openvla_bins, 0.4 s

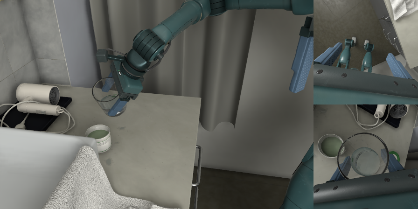R -133 -14 752, -55 60 58, -32 -79 52, 76. L 219 -3 307, 1 85 53, -56 -44 71, 110. Camera 484, -1 -85 -53

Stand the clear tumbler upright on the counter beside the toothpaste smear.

155 125 144 105 120 132 148 128 128 128 128 128 128 255
